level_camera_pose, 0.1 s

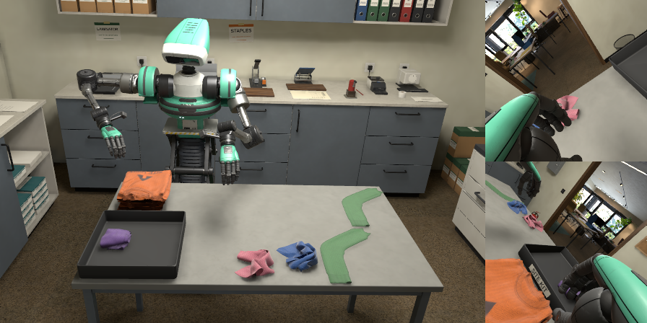R -513 789 1653, 22 93 -30, 56 -37 -74, 21, tips 15 29 124, 21 65 125, 4 65 125, -13 65 122, -28 68 110. L -45 798 1467, 2 98 -18, -10 18 98, 42, tips 14 -19 125, 21 -75 125, 4 -75 125, -13 -75 122, -28 -77 109. Base. Camera 1012, 1 44 90, 100 -3 0
R372697663522593470556463426021t500500500i500500500m500500500r500500500l500500500 L489699617502598482490518598042t500500500i500500500m500500500r500500500l500500500 B500500500

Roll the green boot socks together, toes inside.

Rt500501500m500501501 Lr500501500 B491551532
